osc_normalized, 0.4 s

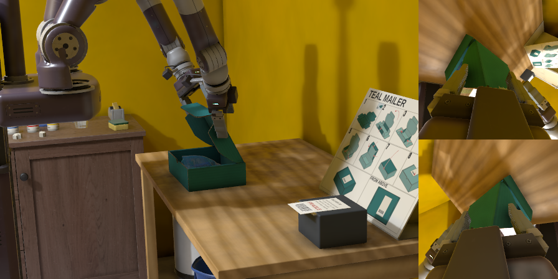R 486 -72 964, 26 47 -84, -41 -74 -54, 88. L 474 128 962, 29 -46 -84, 43 -72 55, 89. Base. Camera -13 -1885 1322, 24 95 -21, 97 -25 -4

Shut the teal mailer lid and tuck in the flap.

[0.017, 0.057, 0.021, 0.000, 0.000, 0.000, -0.87, 0.021, -0.058, 0.025, 0.000, 0.000, 0.000, -0.88, 0.000, 0.000, 0.000]
